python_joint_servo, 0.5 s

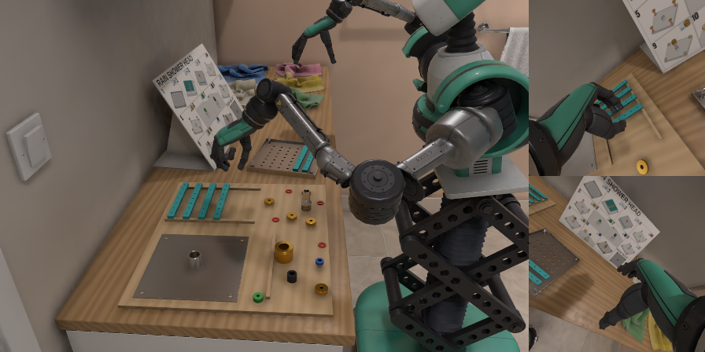R joints 75 99 -35 131 -88 80 -143, 400 -328 239, 0 0 -100, 100 0 0, 96, tips 15 -12 123, 21 106 124, 4 106 125, -13 107 122, -28 104 102. L joints 73 39 -55 103 44 -86 49, 592 132 102, 1 0 -100, -100 2 -1, 20, tips 15 -29 124, 24 -64 126, 6 -64 125, -10 -41 66, -21 -39 59. Torso joints 213. Base. Camera 398 1110 625, 10 -87 -49, -99 -10 -3
right.servo_j([1.305, 1.727, -0.614, 2.295, -1.538, 1.396, -2.501])
right.gripper.move(0.096)
right.move_thumb(0.015, -0.012, 0.123)
right.move_index(0.021, 0.106, 0.124)
right.move_middle(0.004, 0.106, 0.125)
right.move_ring(-0.013, 0.107, 0.122)
right.move_little(-0.028, 0.104, 0.102)
left.servo_j([1.281, 0.680, -0.965, 1.789, 0.766, -1.503, 0.850])
left.gripper.move(0.020)
left.move_thumb(0.015, -0.029, 0.124)
left.move_index(0.024, -0.064, 0.126)
left.move_middle(0.006, -0.064, 0.125)
left.move_ring(-0.010, -0.041, 0.066)
left.move_little(-0.021, -0.039, 0.059)
torso.move(0.213)
base.move(0.000, 0.000, 0.000)

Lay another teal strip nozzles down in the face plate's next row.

right.servo_j([1.303, 1.728, -0.616, 2.296, -1.540, 1.395, -2.500])
left.servo_j([1.224, 0.738, -0.982, 1.710, 0.730, -1.355, 0.822])
left.move_little(-0.021, -0.039, 0.058)
